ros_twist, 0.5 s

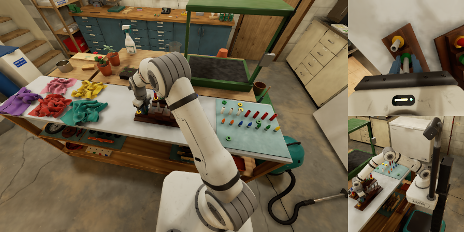R 522 410 68, -1 0 -100, 90 -45 -1, 29. Base. Camera -1 159 707, 62 7 -79, 11 -99 0

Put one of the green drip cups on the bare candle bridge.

twist: {linear: {x: 0.000, y: 0.000, z: 0.000}, angular: {x: 0.00, y: 0.00, z: 0.00}}
gripper: {position: 0.046}
cmd_vel: {linear: {x: 0.000, y: 0.000}, angular: {z: 0.000}}
